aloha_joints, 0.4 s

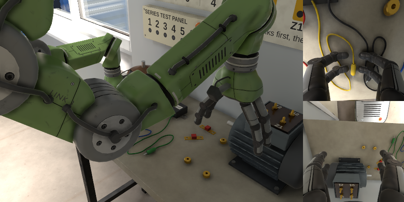R joints 13 -38 70 86 107 162 5, 375 -264 207, 0 0 -100, 0 100 0, 126, tips 18 -74 147, 18 74 147, -18 74 147, -18 -74 147. L joints 9 -16 48 52 149 100 -140, 450 258 -3, 1 0 -100, -17 -99 0, 21, tips 18 18 131, 18 -18 131, -18 -18 130, -18 18 130. Torso joints 800. Base. Camera -78 -494 577, 59 62 -52, 71 -70 -3
[0.162, -0.282, 0.837, 0.899, 2.608, 1.738, -2.436, 0.16, 0.018, 0.018, 0.131, 0.018, -0.018, 0.131, -0.018, -0.018, 0.130, -0.018, 0.018, 0.130, 0.221, -0.667, 1.217, 1.504, 1.872, 2.834, 0.080, 1.00, 0.018, -0.074, 0.147, 0.018, 0.074, 0.147, -0.018, 0.074, 0.147, -0.018, -0.074, 0.147, 0.800, 0.000, 0.000, 0.000]

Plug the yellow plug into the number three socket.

[0.162, -0.270, 0.826, 0.890, 2.612, 1.729, -2.432, 0.08, 0.018, 0.012, 0.131, 0.018, -0.013, 0.131, -0.018, -0.013, 0.130, -0.018, 0.013, 0.130, 0.219, -0.665, 1.217, 1.501, 1.871, 2.834, 0.081, 1.00, 0.018, -0.074, 0.147, 0.018, 0.074, 0.147, -0.018, 0.074, 0.147, -0.018, -0.074, 0.147, 0.800, 0.000, 0.000, 0.000]
